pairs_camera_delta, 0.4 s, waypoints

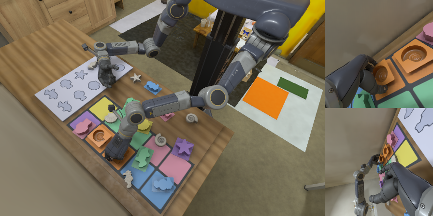R -228 -142 806, 74 32 -59, -37 93 3, 52, tips 15 1 125, 15 92 125, 7 43 74, -10 40 66, -21 39 59. L -194 192 751, -6 54 84, 63 -64 45, 41, tips 16 -9 124, 15 -84 125, 6 -45 63, -10 -43 56, -22 -42 51. Base. Camera 783, 6 -53 -84

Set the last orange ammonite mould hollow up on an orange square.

R: position x=+0 y=+0 z=+0 grip=+1 thumb thumb_x=+0 thumb_y=+0 thumb_z=+0 index index_x=+0 index_y=+0 index_z=+0 middle middle_x=+0 middle_y=+0 middle_z=+0 ring ring_x=+0 ring_y=+0 ring_z=-1 little little_x=+0 little_y=+0 little_z=-1 | L: position x=+0 y=+2 z=+4 rotation rx=+0.0 ry=-0.1 rz=+0.0 grip=-15 thumb thumb_x=+1 thumb_y=-14 thumb_z=-1 index index_x=+1 index_y=+13 index_z=-1 middle middle_x=+0 middle_y=+0 middle_z=+0 ring ring_x=+0 ring_y=+0 ring_z=+0 little little_x=+0 little_y=+0 little_z=+0 | base forward=+0 left=+0 turn_left=+0.0
